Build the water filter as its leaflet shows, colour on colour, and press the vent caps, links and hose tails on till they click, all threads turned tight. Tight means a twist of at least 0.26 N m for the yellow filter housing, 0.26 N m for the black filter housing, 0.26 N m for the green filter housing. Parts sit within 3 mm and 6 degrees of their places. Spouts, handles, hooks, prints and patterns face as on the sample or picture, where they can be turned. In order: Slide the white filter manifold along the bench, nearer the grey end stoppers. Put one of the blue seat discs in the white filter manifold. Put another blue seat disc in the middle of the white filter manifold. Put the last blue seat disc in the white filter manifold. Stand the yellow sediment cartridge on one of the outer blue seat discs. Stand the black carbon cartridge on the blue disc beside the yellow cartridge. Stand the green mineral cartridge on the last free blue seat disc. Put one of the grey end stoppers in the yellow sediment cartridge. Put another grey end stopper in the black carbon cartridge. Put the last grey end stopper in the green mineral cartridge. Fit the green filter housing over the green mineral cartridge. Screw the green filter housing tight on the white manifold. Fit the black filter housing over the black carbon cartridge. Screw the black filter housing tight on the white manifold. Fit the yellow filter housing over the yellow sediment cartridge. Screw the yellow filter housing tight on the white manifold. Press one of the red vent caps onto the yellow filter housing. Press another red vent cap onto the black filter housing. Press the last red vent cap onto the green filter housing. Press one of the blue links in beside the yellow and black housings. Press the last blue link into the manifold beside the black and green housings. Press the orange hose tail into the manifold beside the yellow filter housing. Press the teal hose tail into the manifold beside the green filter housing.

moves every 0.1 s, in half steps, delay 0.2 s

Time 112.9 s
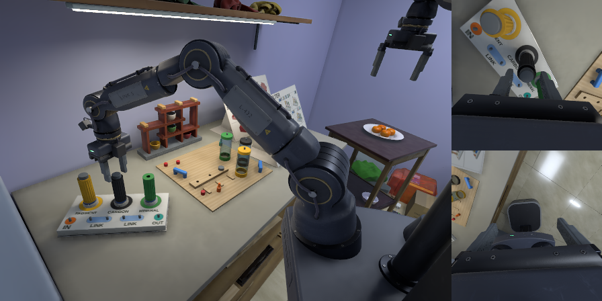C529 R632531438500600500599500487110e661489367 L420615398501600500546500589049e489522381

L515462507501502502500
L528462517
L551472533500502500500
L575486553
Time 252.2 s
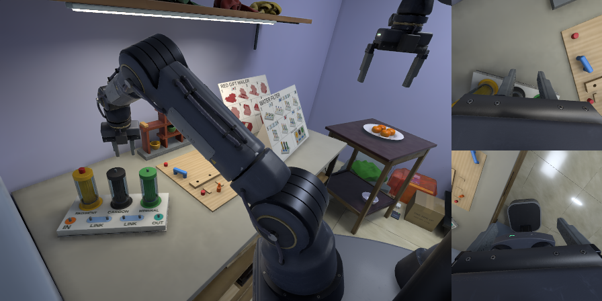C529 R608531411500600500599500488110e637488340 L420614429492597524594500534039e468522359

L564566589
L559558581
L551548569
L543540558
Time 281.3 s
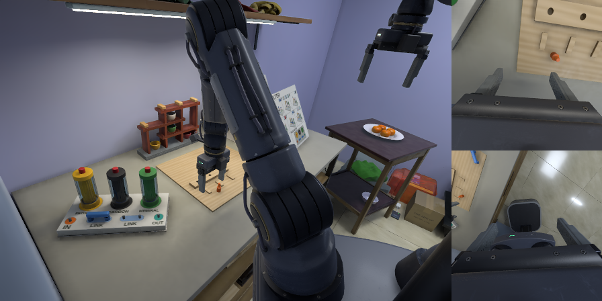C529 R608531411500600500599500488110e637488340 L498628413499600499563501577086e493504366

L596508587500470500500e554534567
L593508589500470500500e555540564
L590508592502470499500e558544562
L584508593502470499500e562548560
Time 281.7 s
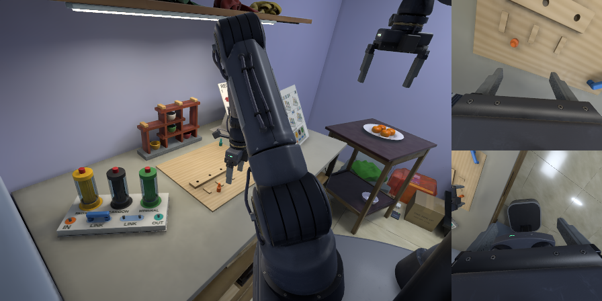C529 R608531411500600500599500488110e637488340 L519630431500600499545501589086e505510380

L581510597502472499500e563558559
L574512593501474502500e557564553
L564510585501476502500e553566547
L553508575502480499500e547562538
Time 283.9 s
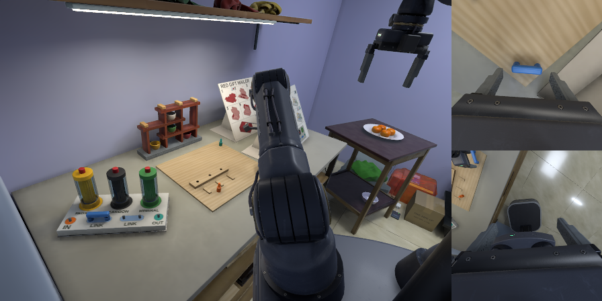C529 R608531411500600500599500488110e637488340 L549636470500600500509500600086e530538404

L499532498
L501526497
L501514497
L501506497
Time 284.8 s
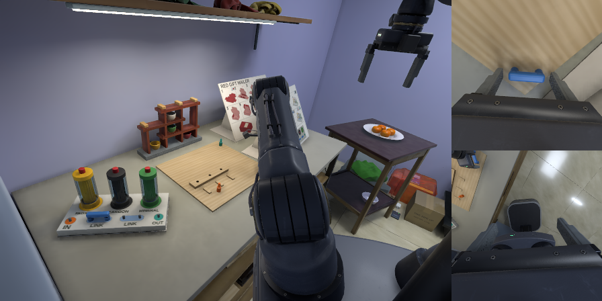C529 R608531411500600500599500488110e637488340 L549644470499600500509500600086e531543406

L501498497
hold
hold
hold
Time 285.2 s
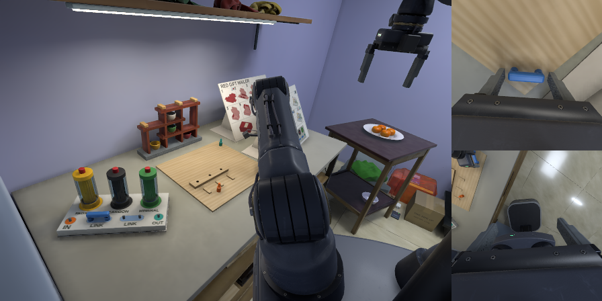C529 R608531411500600500599500488110e637488340 L549644470500600500509500600064e531543406

L499496498
L498486494
L496472486500504500500
L486464464500510500500
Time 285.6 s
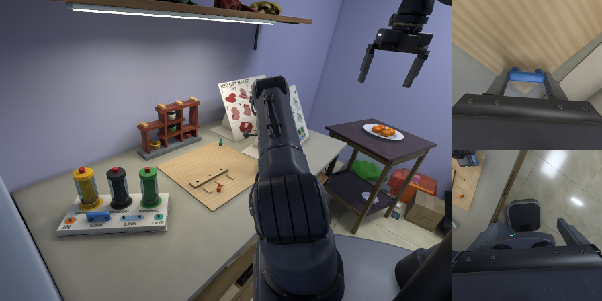C529 R608531411500600500599500488110e637488340 L549644470500600500509500600063e531543406

L472462440500516500500
L457464413500522500500
L445466395500528500500
L435470387499532498500
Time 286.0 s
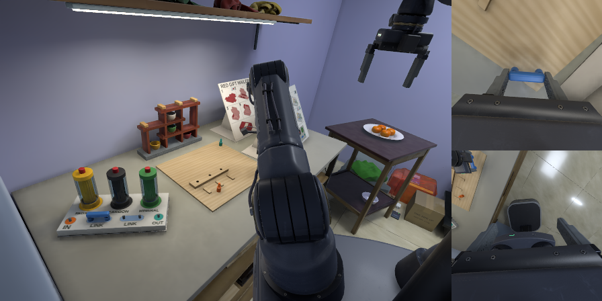C529 R608531411500600500599500488110e637488340 L545637461500600500517500599063e528533402

L429474386497532499500
L424478390498534501500e432444437
L419480393498534501500
L412482397498536501500
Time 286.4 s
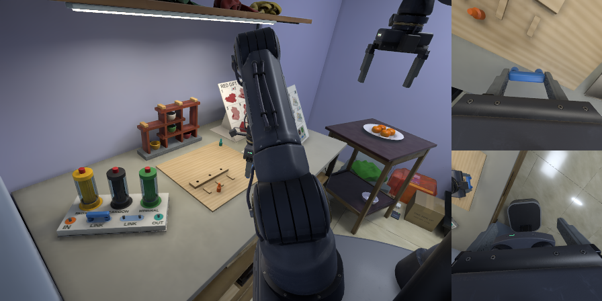C529 R608531411500600500599500488110e637488340 L531631438500600501539499592063e516515389

L407482401498536501500
L405484407500536500500
L400484411500534500500
L395486418498534501500
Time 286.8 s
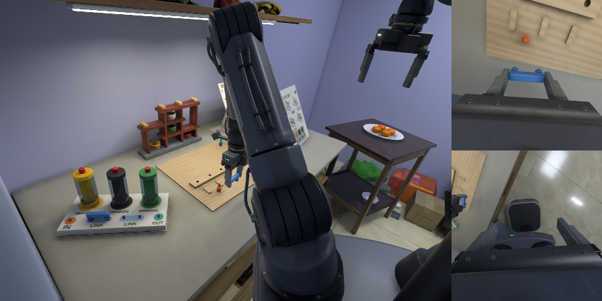C529 R608531411500600500599500488110e637488340 L512627417500600500561500579063e502506375

L391486423498536501500
L387488431498536501500
L386490437500536500500
L380494443500536500500
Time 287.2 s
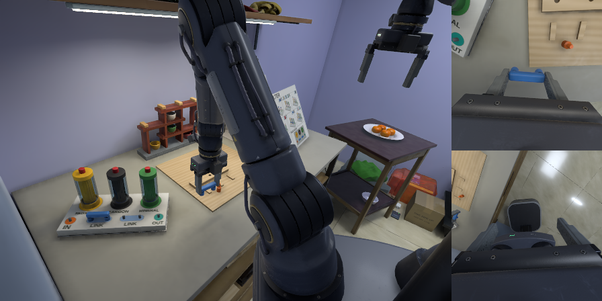C529 R608531411500600500599500488110e637488340 L487625399500600500581500558063e490500355

L378498447500536500500
L374502454498536501500
L377506459498534501500
L387512467501530502500
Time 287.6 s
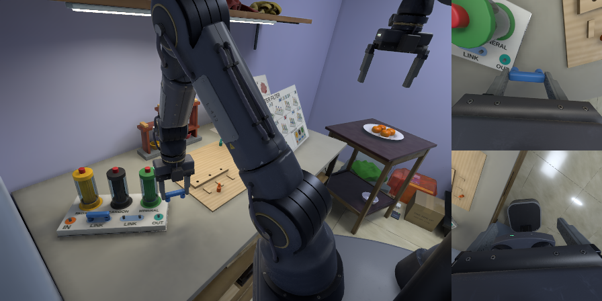C529 R608531411500600500599500488110e637488340 L464624389501600500592499539063e484501348

L397520472501526502500e451538487
L421528483501520502500
L443532487500516500500
L469530494
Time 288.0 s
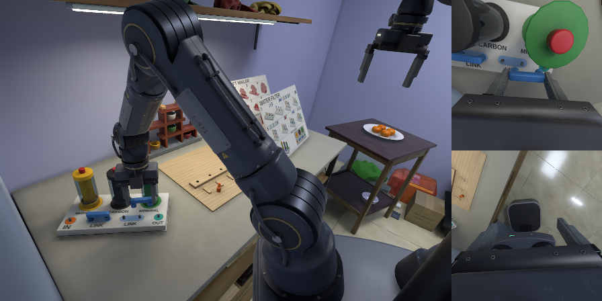C529 R608531411500600500599500488110e637488340 L441628383501600500598499520063e475508345

L486524497499504503500
L496512498
L502502499
hold
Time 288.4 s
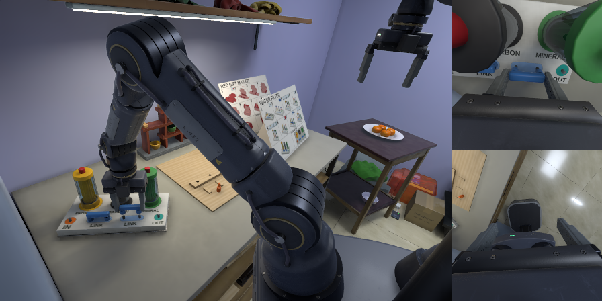C529 R608531411500600500599500488110e637488340 L435634382500600500599500514063e469514346

hold
L502502496502500499500
L504508495
L504512495
L503514498
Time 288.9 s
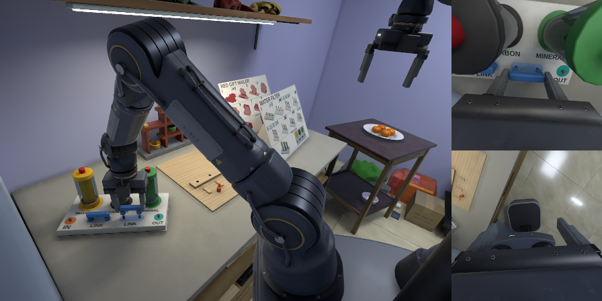C529 R608531411500600500599500488110e637488340 L435634382500600500599500514063e469514346

L502518499
L502524499
L501526497
L502526499
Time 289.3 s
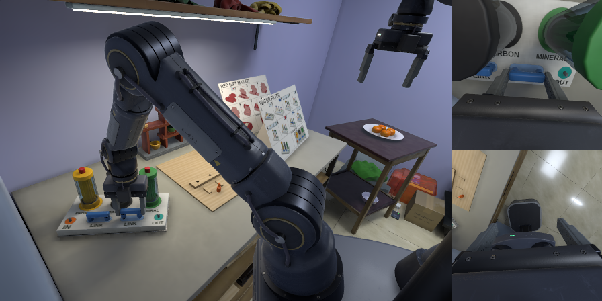C529 R608531411500600500599500488110e637488340 L435638382500600500599500514063e467516347

L502532499
L502536499502500499500
hold
hold
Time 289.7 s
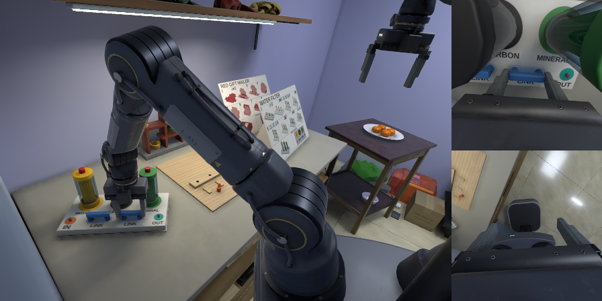C529 R609531411500600500599500488110e637488341 L435639382500600500599500514063e466518348

L502530499
L502522499
L502512499
L502504499
L502498499
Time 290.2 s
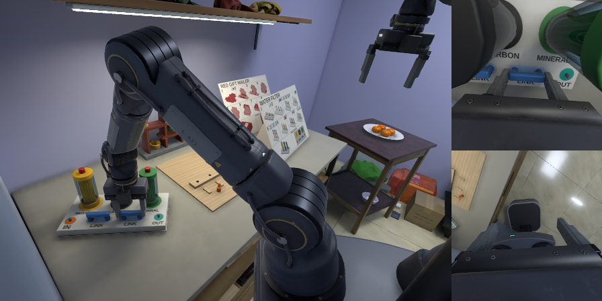C529 R609531411500600500599500488110e637488340 L435639382500600500599500514063e466518347

L501494497
L502492499
hold
hold
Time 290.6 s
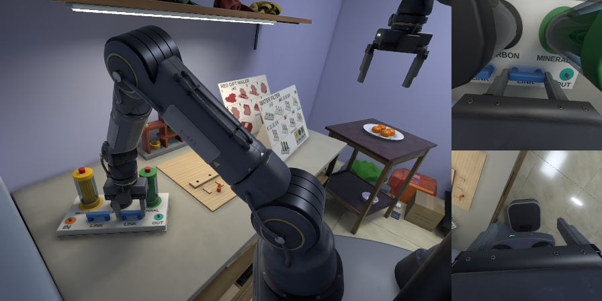C529 R608531411500600500599500488110e637489341 L435639382500600500599500514063e467517347

L502492499500500500513
hold
hold
hold
hold
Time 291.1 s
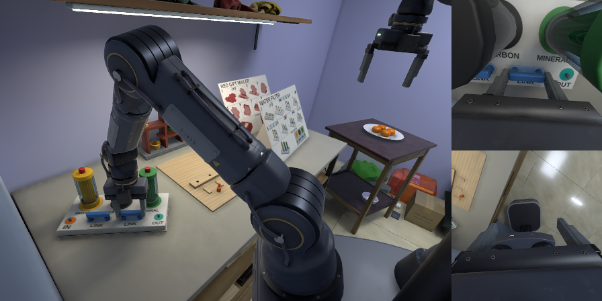C529 R608531411500600500599500488110e637488340 L435639382500600500599500514066e467517347

hold
L501492497
L503474498
L512458499500496500500
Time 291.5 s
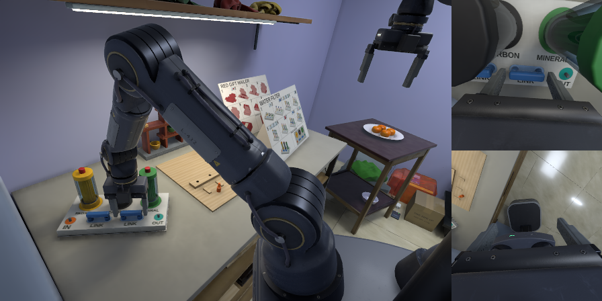C529 R608531411500600500599500488110e637488340 L435638382500600500599500514076e467517347

L524450501500494500500
L547454505500488500500
L573460512500480500500
L596470522500474500500
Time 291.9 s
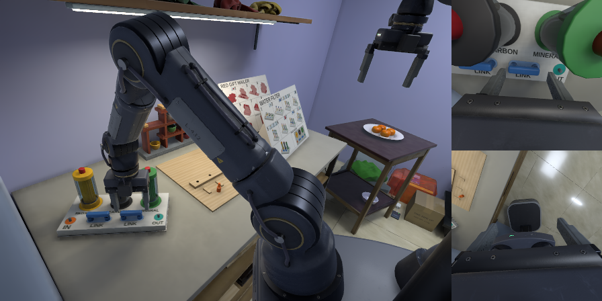C529 R608531411500600500599500488110e637488340 L438630382500600500599500517076e473509345

L613480533500468500500
L619492541500464500500
L613502547500462500500
L608508558502462499500e522500541
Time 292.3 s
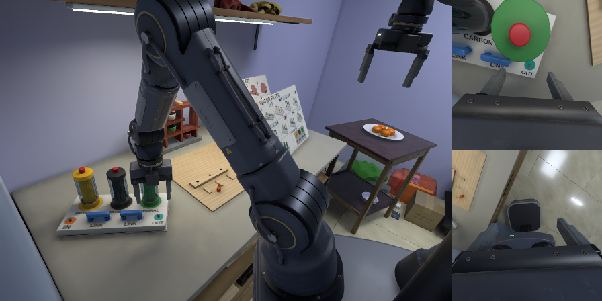C529 R608531411500600500599500488110e637488340 L456625387500600500594500533076e481503347

L605510567502462499500
L599512573499464498500
L595514581499462498500
L584516583500464500500
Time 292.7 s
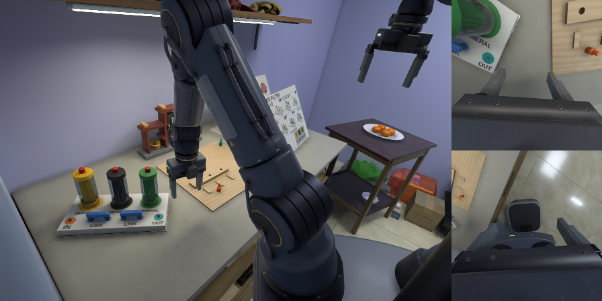C529 R608531411500600500599500488110e637488340 L481627401500600501580500560076e488503359

L568514577502470499500
L555514569502474499500
L542512556502480499500
L529512541500486500500
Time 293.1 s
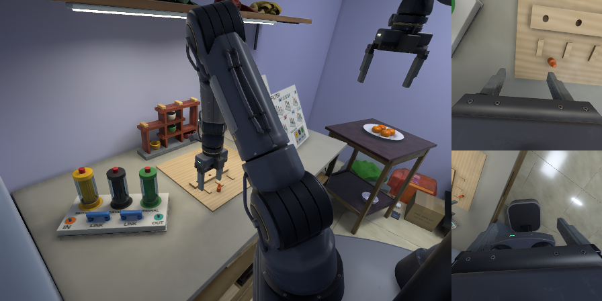C529 R608531411500600500599500488110e637488340 L495630416500600500566500575076e494507370

L520512527500490500500
L512508514
L503502505
hold
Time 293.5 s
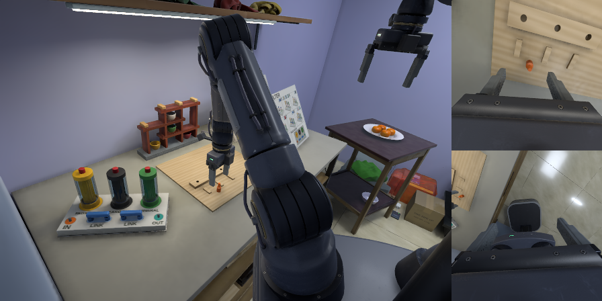C529 R608531411500600500599500488110e637488340 L503633426500600500556500583076e498512379

hold
hold
L501510497501500502460
L501520497501500502460
L503530498500500500460
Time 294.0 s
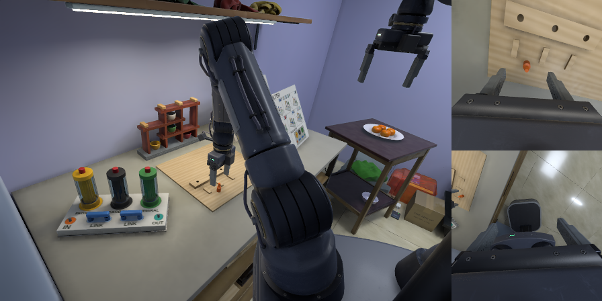C529 R608531411500600500599500488110e637488340 L503633427500600500556500583076e498512379

L502534499
L501530497
L499516498502500499468
L501506497
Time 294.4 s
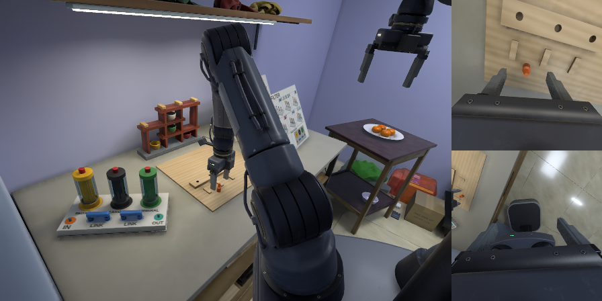C529 R608531411500600500599500488110e637488340 L503639427500600500556500583066e499515383

hold
hold
L502498499
hold
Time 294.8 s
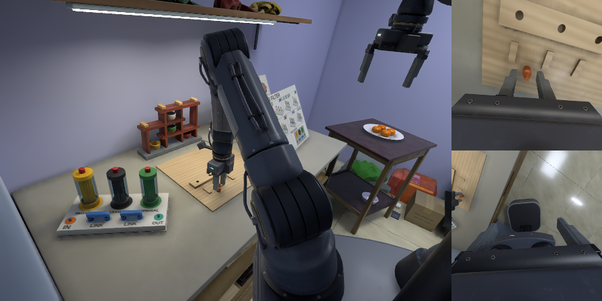C529 R608531411500600500599500488110e637488340 L503642426500600501556499583034e498517384

hold
hold
L499498498500500500466
hold
L502498499
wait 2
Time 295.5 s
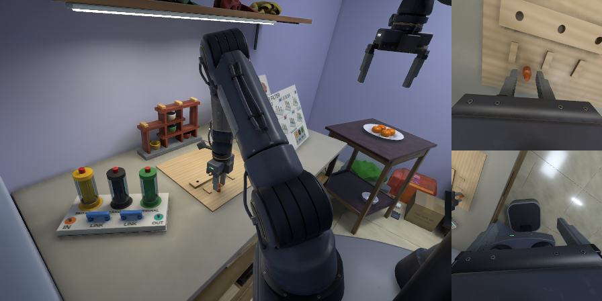C529 R608531411500600500599500488110e637488340 L502642426501600501556499583034e498517384

hold
hold
hold
L499492496
L497480492500498500500
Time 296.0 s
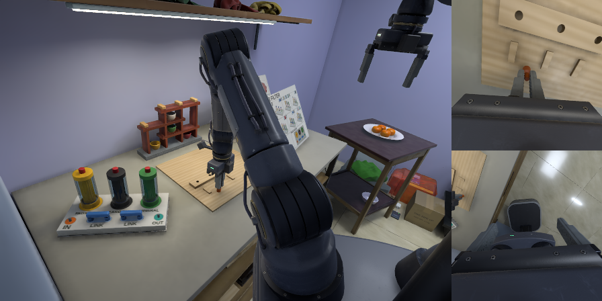C529 R608531411500600500599500488110e637488340 L503642427501600501556499583010e498517384

L488468479500494500500
L475462459500488500500
L455462436501480502500
L440464417500474500500e473460434
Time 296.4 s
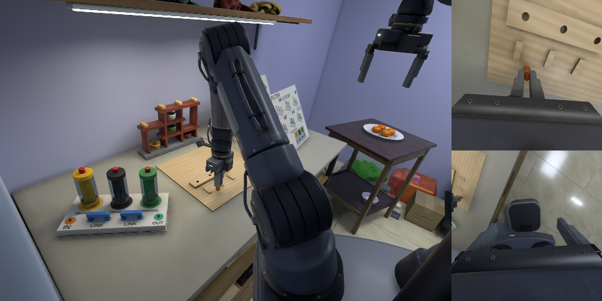C529 R608531411500600500599500488110e637488340 L501637424500600501554499584010e498514381

L427468409498470501500e468464427
L417470404498466501500e470468426
L413474409500464500500e476474432
L407478415500464500500
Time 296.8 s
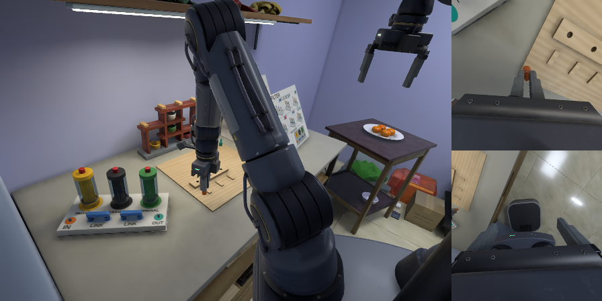C529 R608531411500600500599500488110e637488340 L487630407500600501536499593010e493505367

L400480422498464501500
L396480427498464501500
L389480434500462500500
L387482443500462500500
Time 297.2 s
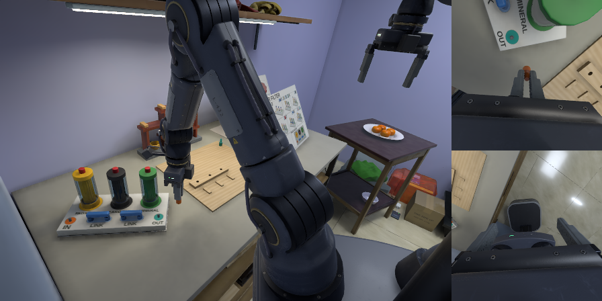C529 R608531411500600500599500488110e637488340 L467626390500600500510500599010e488501354

L384484452500464500500
L379486458500464500500
L374490466500462500500
L372492474499462503500
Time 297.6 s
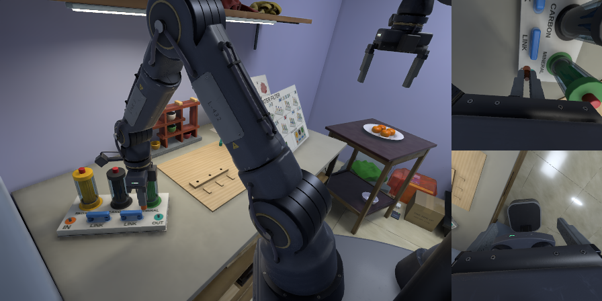C529 R608531411500600500599500488110e637488340 L443623379500600500484500599010e483502349

L375498485499464503500
L375502492501466502500
L381510498500468500500e438578512
L394516503501472502500
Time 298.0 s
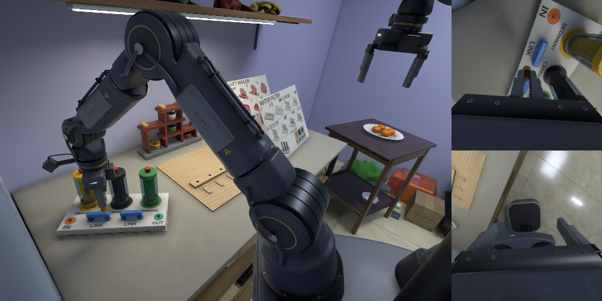C529 R608531411500600500599500488110e637488340 L416622374500600500458500591010e474511351

L415524506499478503500
L437530506499484503500
L460530505501490502500
L478526500501494502500
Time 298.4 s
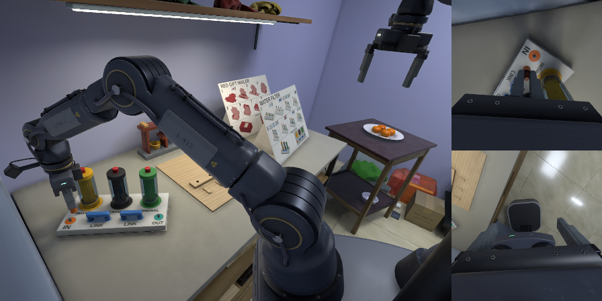C529 R608531411500600500599500488110e638488340 L394627375500600499441501580010e460532354

L493516500
hold
L502500499
hold
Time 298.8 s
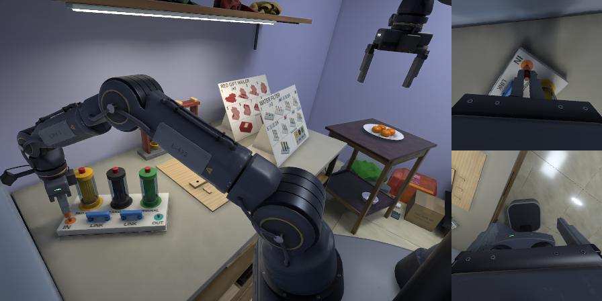C529 R608531411500600500599500488110e638488340 L391632376500600500438500579010e458537355

hold
hold
hold
L503496498
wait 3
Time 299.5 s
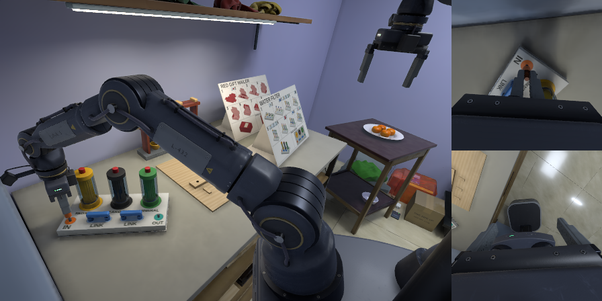C529 R608531411500600500599500488110e638488340 L391632376500600500438500579010e458537355

L502502499
L502508499503500501500
L502512499
L502514499
L502518499
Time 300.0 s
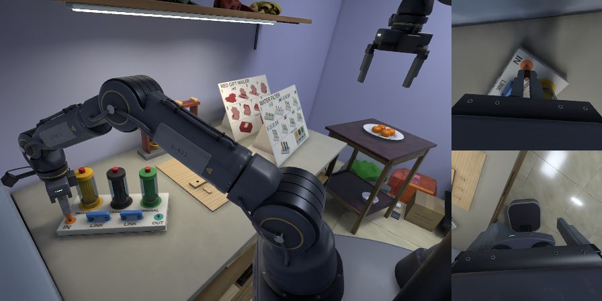C529 R608531411500600500599500488110e638488340 L391633376500600501438499579010e458537355

L503522498
L502522496
L502522499
L503528498
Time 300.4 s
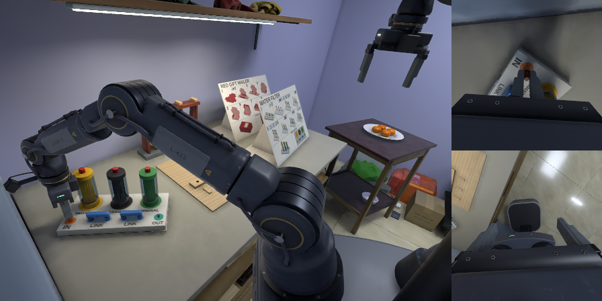C529 R608531411500600500599500488110e637488340 L391637376499600501438499579010e457539355

L503536498
L503540498
L503544498
L503546498
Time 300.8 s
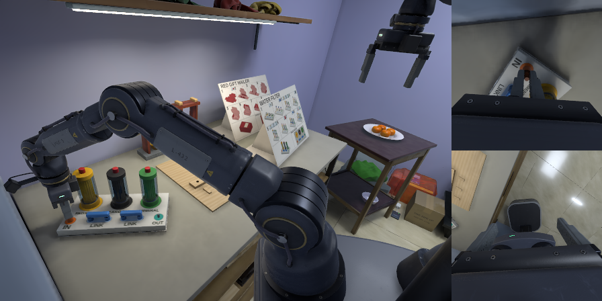C529 R609531411500600500599500488110e637488340 L391637376499600501438499579010e456540355

hold
hold
L503536498
L503528498
L503516498
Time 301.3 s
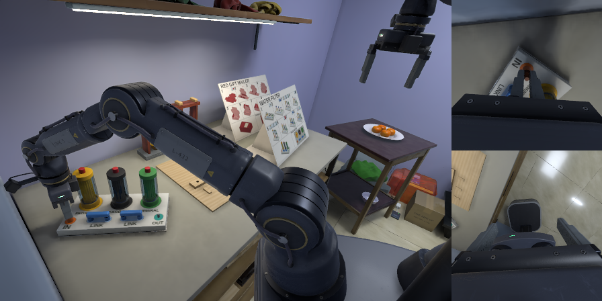C529 R609531411500600500599500488110e637488340 L391637376499600501438499579010e456541355

L503506498
L503498498
L503494498
L503492498
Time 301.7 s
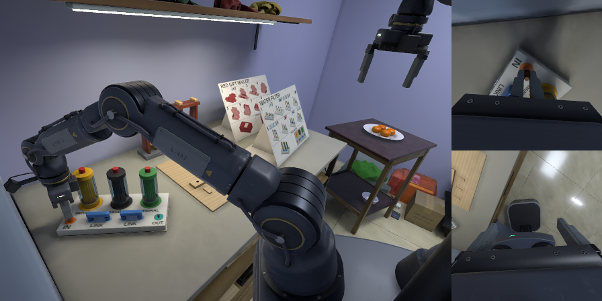C529 R608531411500600500599500488110e637488340 L391637376499600501438499579010e457540355

hold
hold
L503492498500500500524
hold
hold
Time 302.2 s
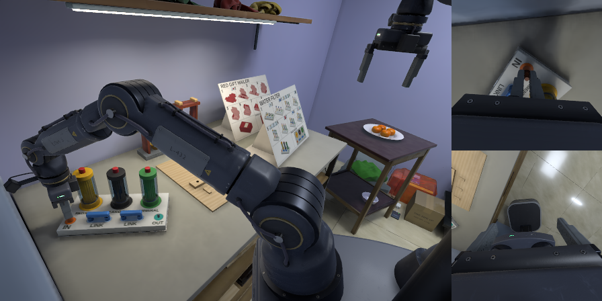C529 R608531411500600500599500488110e637488340 L391637376499600501438499579010e457539355

hold
hold
hold
hold
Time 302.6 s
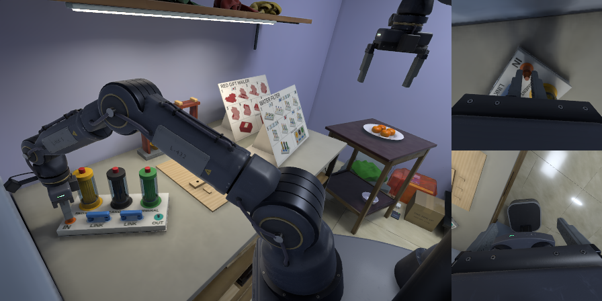C529 R608531411500600500599500488110e638488340 L391636376499600501438499579030e457538355

hold
L501488497
L501470497
L503442501
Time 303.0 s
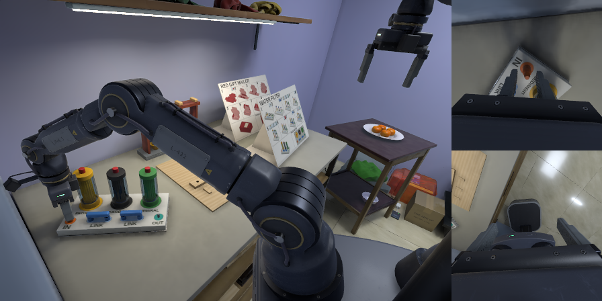C529 R608531411500600500599500488110e638488340 L391636376499600501438499579034e457539355

L507416503500502500500
L509396511500506500500
L518382519498512501500
L525392531498516501500
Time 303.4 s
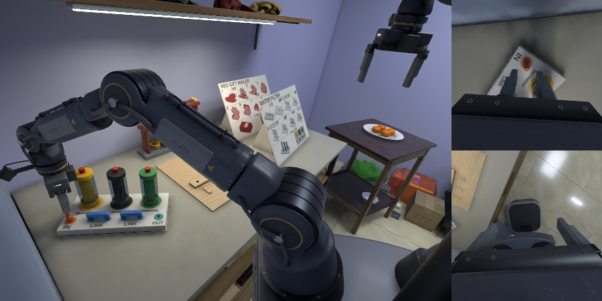C529 R608531411500600500599500488110e638488340 L392626376499600501439499579034e460532354

L536410543498522501500
L543434553498528501500
L549454563498532504500
L554476570498536504500
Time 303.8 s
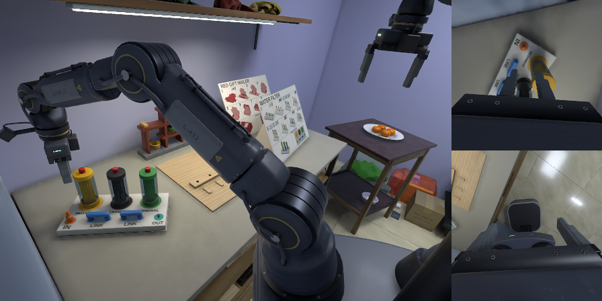C529 R608531411500600500599500488110e637488340 L396604383498600500448499585034e467521355

L558494577498538504500
L555510576498538504500
L557520578501538504500
L557530575501538504500
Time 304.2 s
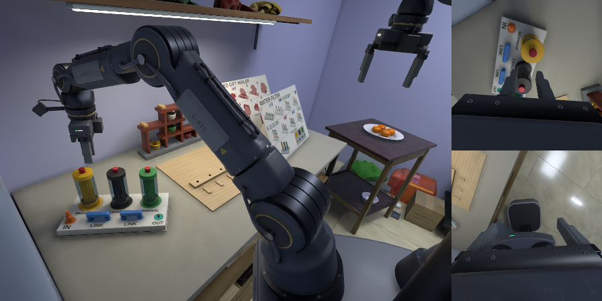C529 R608531411500600500599500488110e637488340 L407598397495600499471500596034e473515359

L558534577501538504500
L559540578501538504500
L559544578501538504500e508522533
L558548577501538504500
